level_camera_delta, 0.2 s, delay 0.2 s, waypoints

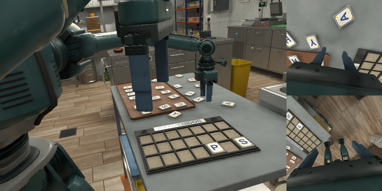R 8 102 301, 0 100 0, -28 0 -96, 110. L 238 348 833, -1 100 1, 13 1 -99, 53. Base. Camera 404, -3 36 93, 100 9 0

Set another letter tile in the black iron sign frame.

R500500500 L496500551500472500500 B500500500
